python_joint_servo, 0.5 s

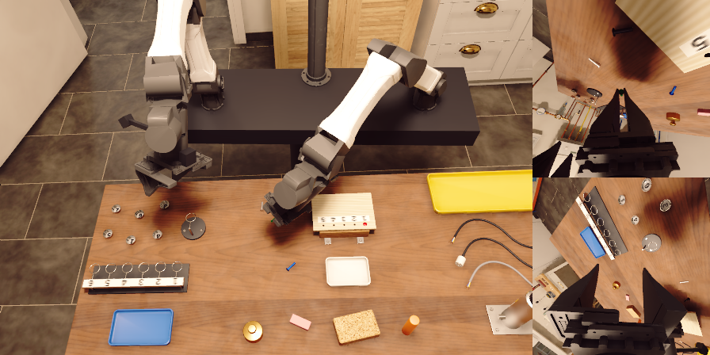R joints 3 5 96 53 98 -57, 440 -339 211, 44 -11 -89, -75 51 -43, 75. L joints 40 45 71 35 70 2, 429 -82 66, 13 -55 -82, 70 64 -32, 8. Camera 937 -18 1008, -54 -10 -83, -6 100 -7
right.servo_j([0.052, 0.086, 1.677, 0.923, 1.702, -0.990])
right.gripper.move(0.075)
left.servo_j([0.691, 0.789, 1.238, 0.611, 1.222, 0.041])
left.gripper.move(0.008)

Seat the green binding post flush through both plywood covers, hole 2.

left.servo_j([0.488, 0.772, 1.238, 0.834, 1.049, 0.480])
left.gripper.move(0.000)
